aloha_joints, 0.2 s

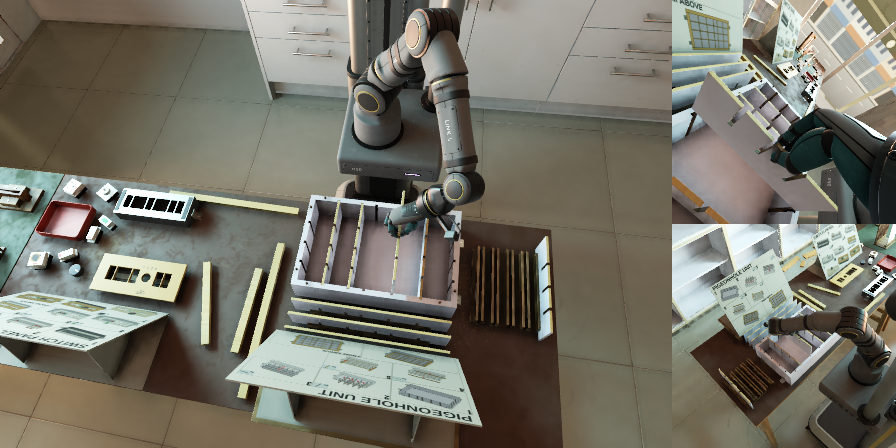R joints -68 25 -42 106 -22 72 124, 415 95 161, 4 -6 -100, 5 -100 6, 0, tips 12 33 103, 17 45 105, 2 45 105. Torso joints 543. Base. Camera 877 96 1079, -45 -15 -88, -17 98 -8
[-1.192, 0.429, -0.736, 1.852, -0.382, 1.265, 2.171, 0.00, 0.012, 0.033, 0.103, 0.017, 0.045, 0.105, 0.002, 0.045, 0.105, 0.543, 0.000, 0.000, 0.000]

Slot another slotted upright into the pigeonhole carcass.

[-1.188, 0.442, -0.731, 1.858, -0.375, 1.250, 2.176, 0.00, 0.014, 0.063, 0.086, 0.016, 0.023, 0.092, 0.004, 0.033, 0.098, 0.543, 0.000, 0.000, 0.000]
